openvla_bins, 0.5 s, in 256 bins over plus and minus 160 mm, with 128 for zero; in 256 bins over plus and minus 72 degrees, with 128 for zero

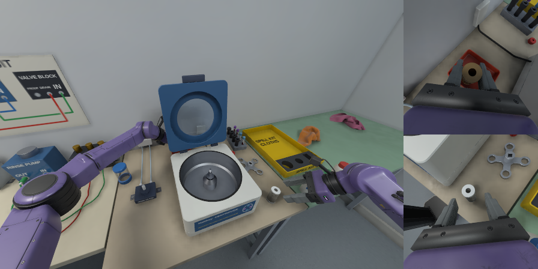R 327 211 508, -60 44 67, 45 -51 73, 63. L -146 30 769, 49 24 84, 75 38 -54, 36. Base. Camera 554, 0 -82 -57

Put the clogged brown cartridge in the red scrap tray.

128 128 128 128 128 128 171 129 151 145 128 128 128 71 128 128 128
